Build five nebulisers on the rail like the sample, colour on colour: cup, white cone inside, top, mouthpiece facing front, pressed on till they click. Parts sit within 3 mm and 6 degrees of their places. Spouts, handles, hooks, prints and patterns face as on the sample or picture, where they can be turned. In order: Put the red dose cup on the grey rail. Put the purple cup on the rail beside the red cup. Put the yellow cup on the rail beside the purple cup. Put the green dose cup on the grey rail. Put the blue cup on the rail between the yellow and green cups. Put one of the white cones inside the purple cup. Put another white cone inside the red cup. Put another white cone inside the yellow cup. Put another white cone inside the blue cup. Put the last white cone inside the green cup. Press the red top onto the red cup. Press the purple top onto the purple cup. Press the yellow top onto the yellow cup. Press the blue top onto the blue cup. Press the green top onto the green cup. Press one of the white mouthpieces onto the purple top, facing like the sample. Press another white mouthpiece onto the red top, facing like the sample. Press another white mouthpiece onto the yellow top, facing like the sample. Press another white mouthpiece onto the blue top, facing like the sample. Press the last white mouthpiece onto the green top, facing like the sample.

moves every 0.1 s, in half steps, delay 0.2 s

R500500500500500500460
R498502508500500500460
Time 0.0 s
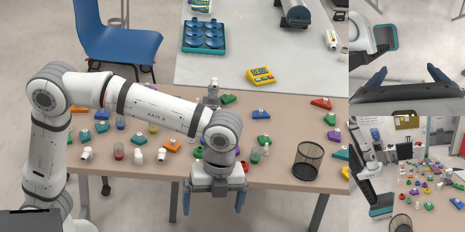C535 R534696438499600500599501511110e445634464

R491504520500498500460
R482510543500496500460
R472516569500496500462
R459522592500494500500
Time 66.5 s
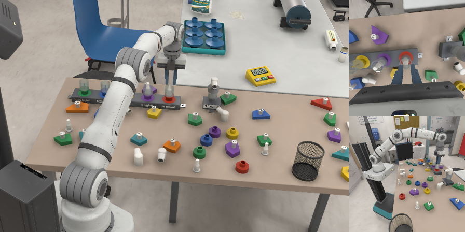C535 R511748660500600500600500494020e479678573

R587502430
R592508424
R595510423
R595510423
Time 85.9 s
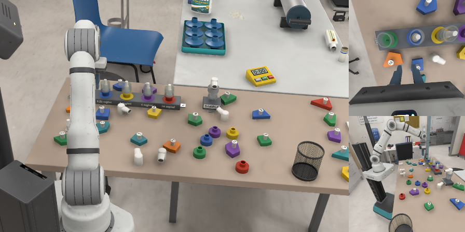C535 R431749643500600501600500494026e442654557

R451520400
R459520416
R467520433
R478520457
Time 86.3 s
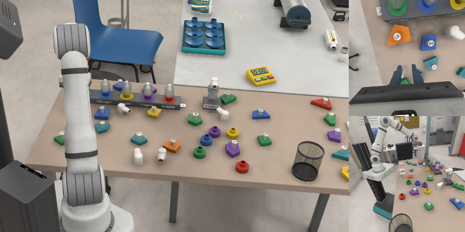C535 R420753620500600501600500494026e438645542

R490516478
R495510493
hold
hold
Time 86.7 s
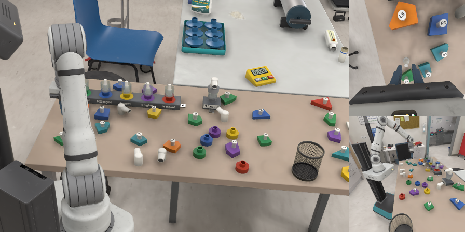C535 R415757610500600501600500494026e437643538

hold
hold
R501508498
R501518498
R500528500
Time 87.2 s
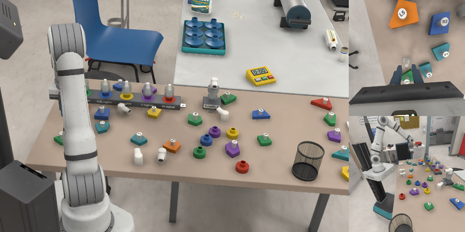C535 R414758610500600500600500494026e436643538

R498532499
R499526497
R499514497500500500474
R500506500
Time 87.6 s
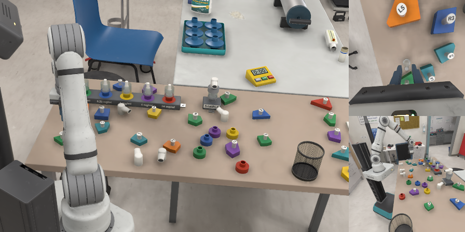C535 R414763610500600500600500494026e436645541

R500504500
hold
hold
hold
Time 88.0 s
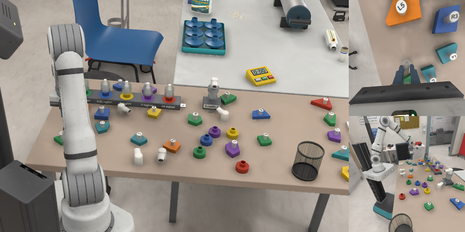C535 R414765609500600500600500494012e435645542

R500488500
R500474500
R500450500
R500432500
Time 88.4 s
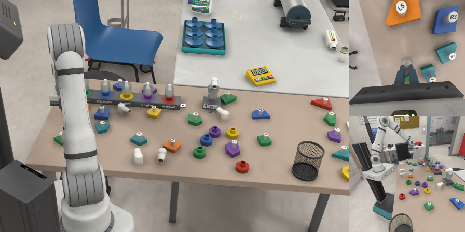C535 R414764609500600500600500494011e435645541

R501432503
R501440514
R504456541
R507468569
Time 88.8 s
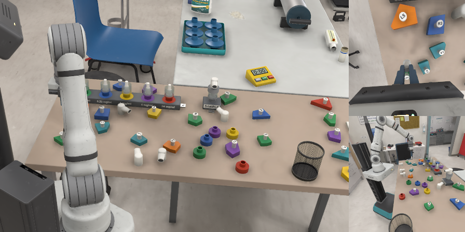C535 R414751610500600500600500494011e437642535

R509478596
R510482610
R511484617
R511484617
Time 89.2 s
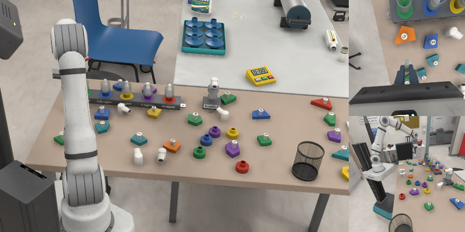C535 R416744626500600500600500494011e437645542

R512486615
R510488610
R509494596
R505500575
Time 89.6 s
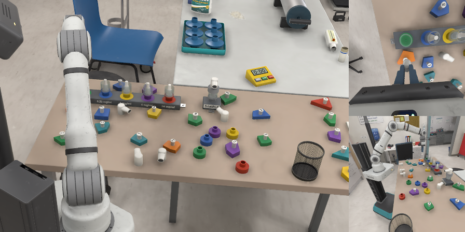C535 R419741651500600499600500494011e437658560

R503506546
R502508524
R501504510
hold
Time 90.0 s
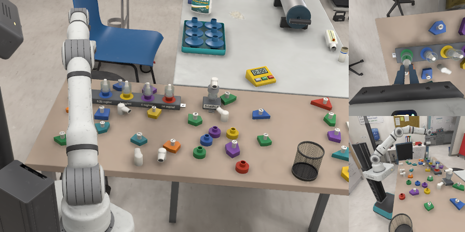C535 R420741665500600500600500494011e436672573

R500500500
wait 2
R500504500
R498512499
R498520499
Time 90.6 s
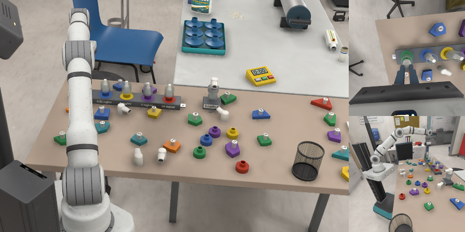C535 R420742666500600500600500494011e436674575

R500524500
R500526500
R500526500
R500528500
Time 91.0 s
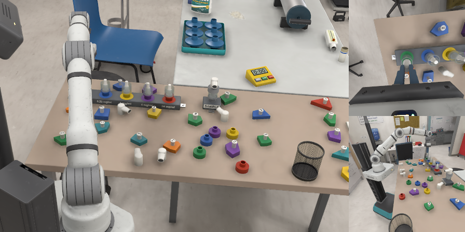C535 R420746666500600500600500494011e436674575

R500526500
R500520500
R500512500
hold
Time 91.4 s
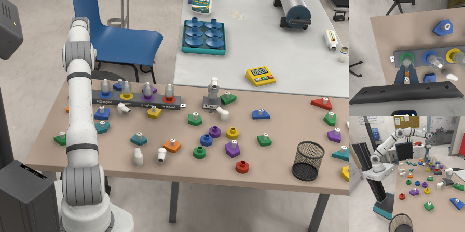C535 R420751666500600500600500494011e436675576

hold
R500502500500502500510
R500502500500502500509
R500502500500500500500
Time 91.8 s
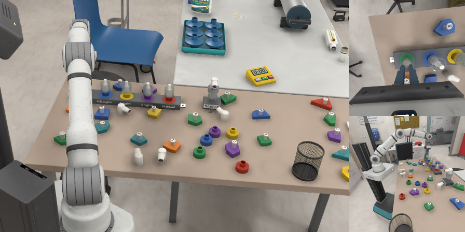C535 R420753666500600500600500494011e436676576

hold
hold
hold
hold
hold
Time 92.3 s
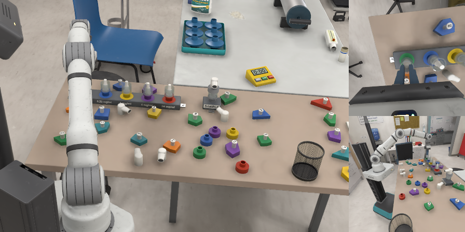C535 R420753666500600500600500494011e436676576

hold
R500498500
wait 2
R500486500
R501474498
R512466491
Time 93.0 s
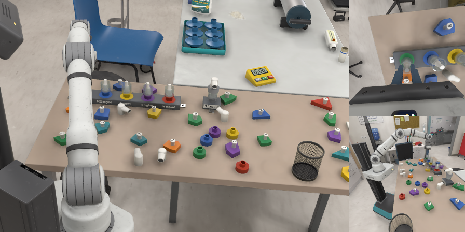C535 R420753666500600500600500494020e436676576

R527468481500500500516
R552478466
R577488450
R595498440
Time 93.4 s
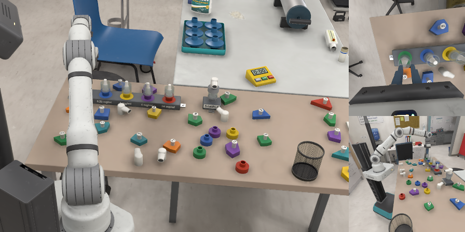C535 R423747665500600500600500494020e438672573

R601504434
R604506433
R605504431
R605506431
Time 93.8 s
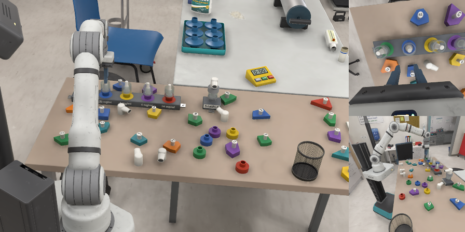C535 R442746652500600501600500494036e447659563

R604506433
R605506434
R605506434
R605506431
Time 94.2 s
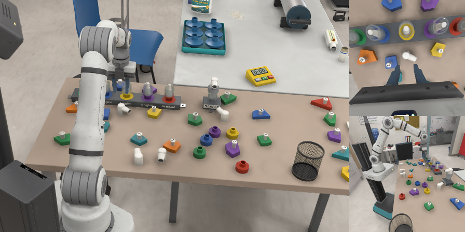C535 R464748637499600501600501494036e456650552

R605506431
R605506434
R605506434
R604506433
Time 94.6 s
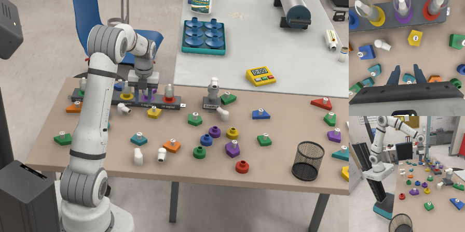C535 R484749624499600501600501494036e464646543

R604506433
R606506432
R605506434
R605506434
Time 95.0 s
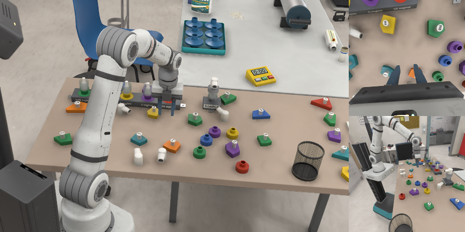C535 R509750607499600501600501494036e472644536

R604506433
R605506434
R605506434499500497500
R605506431
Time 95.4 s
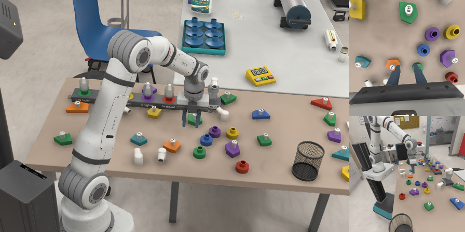C535 R532752592499600501600501494036e481644531

R604506433498500499500
R603506435
R599508437
R584510447
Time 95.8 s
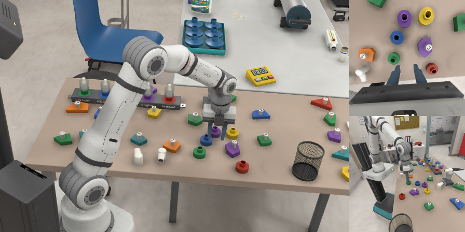C535 R552753579499600501600501494036e491647527

R566514457
R541516473
R521514487
R507508495
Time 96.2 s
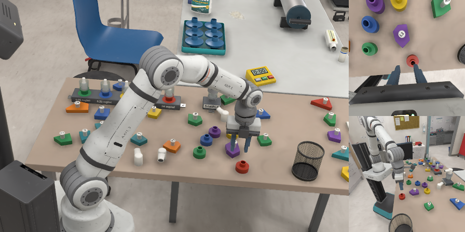C535 R573756565499600500600501494036e502652524

hold
hold
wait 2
R502514501
R503528502
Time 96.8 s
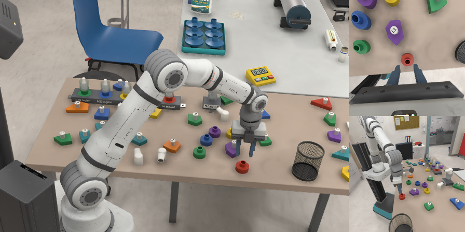C535 R576758563500600500600500494036e504654524

R502544504
R501550503
R502540501
R500524500500500500473
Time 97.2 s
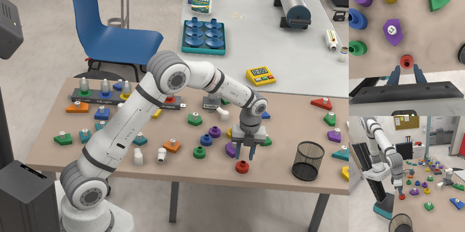C535 R576763564500600500600500494036e506656525

R500512500
hold
R500502500
hold
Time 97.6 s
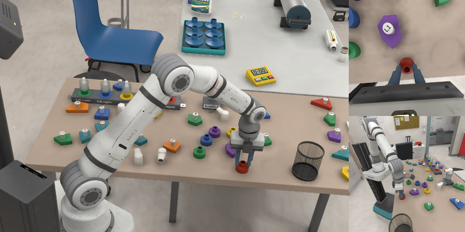C535 R576770564500600500600500494027e509658526

hold
R500488500
R500472500
R500446500
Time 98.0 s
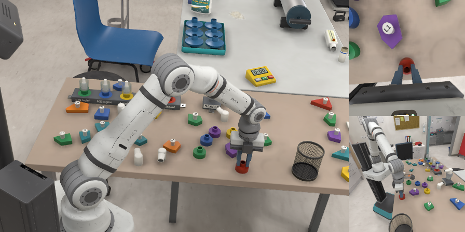C535 R576770564499600500600501494021e509658527

R500428500
R494428506
R486440517
R469458542
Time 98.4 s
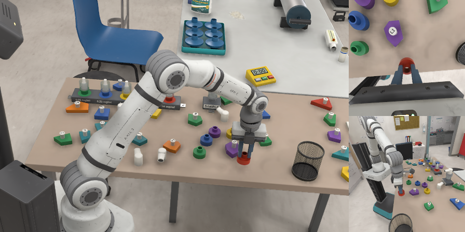C535 R576760564500600500600500494021e505655525

R452472567
R440482588
R431486599
R427486601
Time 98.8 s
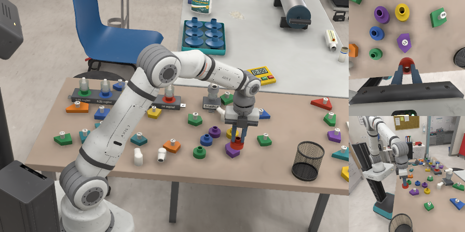C535 R568749575500600500600500494021e499651526

R426488603
R426488603
R428488604
R427488601
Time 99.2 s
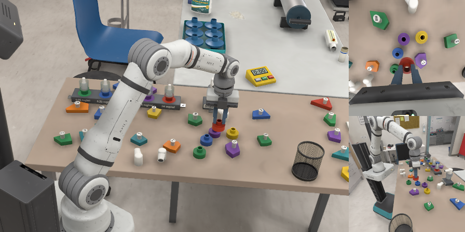C535 R553746597500600499600500494021e493652535

R427488601
R427488601
R426488603
R426488603
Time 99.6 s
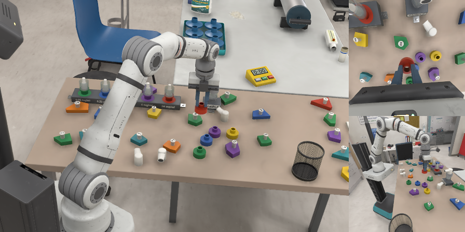C535 R538744620500600499600500494021e488655546

R427488601
R428488600
R433490595
R443496583
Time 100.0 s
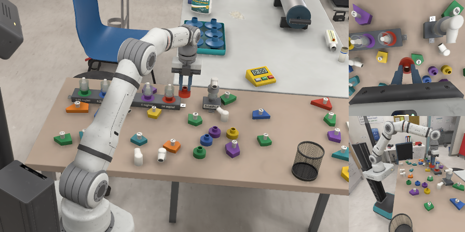C535 R522741642500600499600500494021e483663559

R453502565
R469506542
R484510523
R495508509
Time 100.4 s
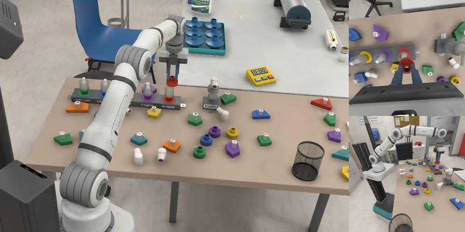C535 R511741659500600499600500494021e479675571

hold
hold
R498498499
hold
hold
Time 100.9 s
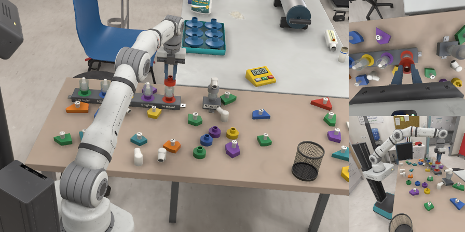C535 R510742661500600500600500494021e478678573

R500504500
R500512500
R500522500
R500526500
R500524500
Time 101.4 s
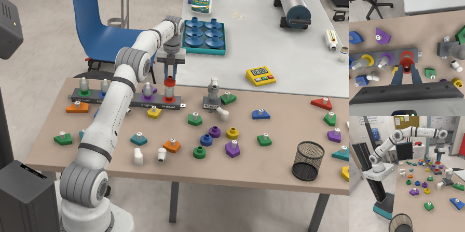C535 R509743661500600500600500494021e478678574

R500522500
R500522500
R500522500
R500530500
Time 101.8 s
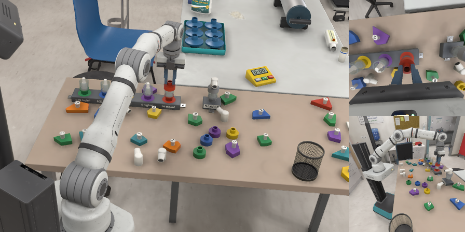C535 R509749661500600500600500494021e479679574

R500538500
R500540500
hold
R500540500496500502500
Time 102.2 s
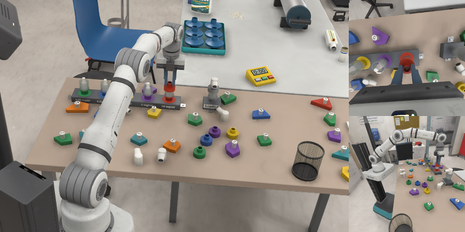C535 R509749661500600501600500494021e479679574

hold
hold
R500546500
R500550500
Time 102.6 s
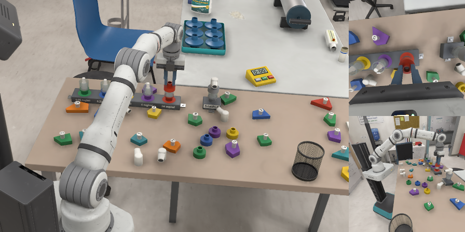C535 R509749661500600502600500494021e479678574

R500550500
hold
hold
R500522500
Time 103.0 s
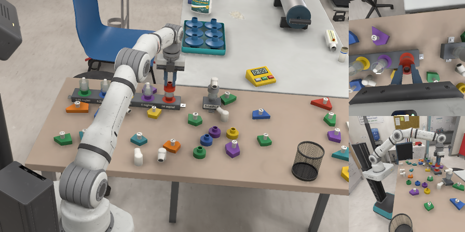C535 R509750661500600502600500494022e479679574

R500506500495500501510
R500502500496500500509
hold
R498496499
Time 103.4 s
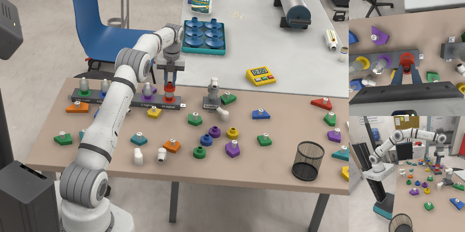C535 R509750661500600501600500495021e479679574

hold
hold
hold
R500488500
R502474497
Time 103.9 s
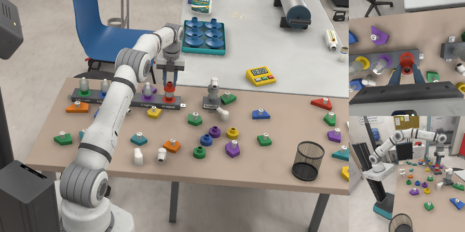C535 R509751661500600500600500494030e479679574

R512464486
R528462472502500501506
R551478448
R570498427
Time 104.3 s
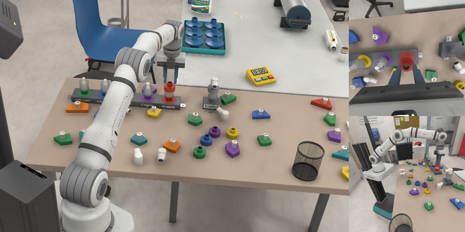C535 R510746660500600500600500494030e479677573

R581514415
R583524412
R586528411498500499500
R587528409
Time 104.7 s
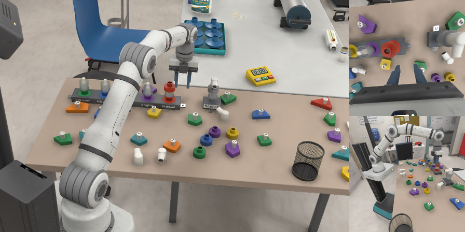C535 R524744646499600501600501494036e484668563

R586528411
R581528415
R567528428
R553526445
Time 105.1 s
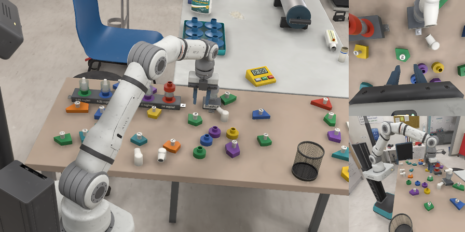C535 R542751626499600500600501494036e492663553

R534522464
R518520481
R507510492
hold
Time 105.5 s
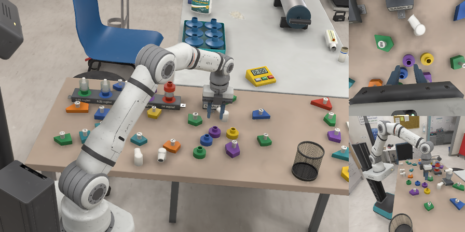C535 R554756614499600500600501494036e497663548

R500500500
hold
R499502502
R499514502
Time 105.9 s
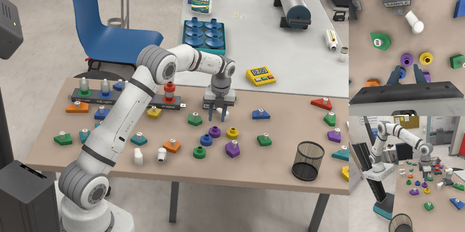C535 R555758613500600500600500494036e498663548

R500528500
R500544500
R499550502
R499540502
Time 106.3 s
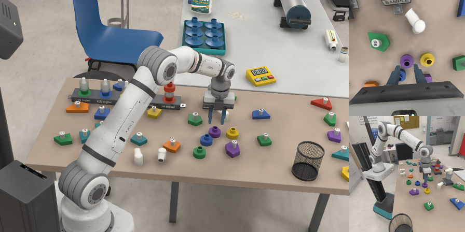C535 R555762613500600500600500494036e499664549

R500524500500500500473
R498512499
hold
R500502500
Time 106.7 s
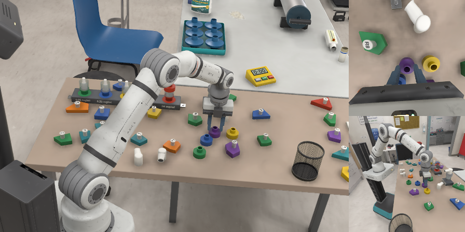C535 R555769613499600500600501494031e500667551

hold
hold
R500488500
R500470500
R500440500
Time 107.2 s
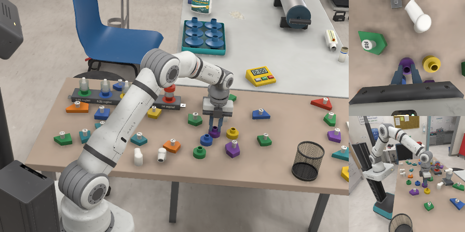C535 R555770613499600500600501494021e500667551

R497416501
R483410509
R466418522
R437436545
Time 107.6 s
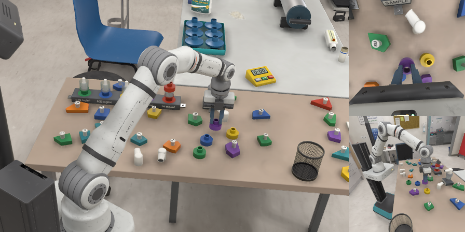C535 R555758613500600500600500494021e498663549

R414456561
R399472571
R395482573
R394486575
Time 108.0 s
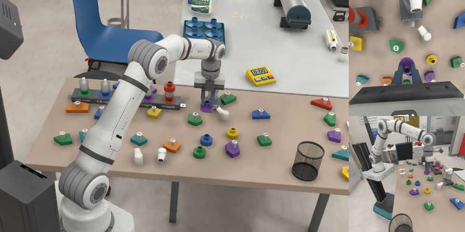C535 R542744622500600500600500494021e490659550

R394488575
R394488575
R394488575
R395488573
